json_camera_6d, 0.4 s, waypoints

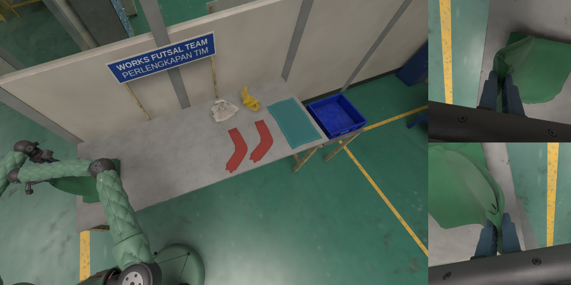R -1053 244 1209, 4 31 95, -95 31 -6, 9. L -1091 135 1270, 11 50 86, 95 -31 6, 9. Base. Camera 2160, -9 -46 -88
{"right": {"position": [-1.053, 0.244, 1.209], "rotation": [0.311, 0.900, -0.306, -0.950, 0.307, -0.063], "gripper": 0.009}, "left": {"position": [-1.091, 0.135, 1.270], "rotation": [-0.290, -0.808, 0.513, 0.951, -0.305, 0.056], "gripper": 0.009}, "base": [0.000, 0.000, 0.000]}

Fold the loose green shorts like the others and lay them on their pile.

{"right": {"position": [-1.052, 0.245, 1.206], "rotation": [0.310, 0.900, -0.305, -0.950, 0.306, -0.063], "gripper": 0.005}, "left": {"position": [-1.091, 0.135, 1.268], "rotation": [-0.288, -0.809, 0.512, 0.951, -0.303, 0.057], "gripper": 0.004}, "base": [0.008, 0.017, 0.002]}
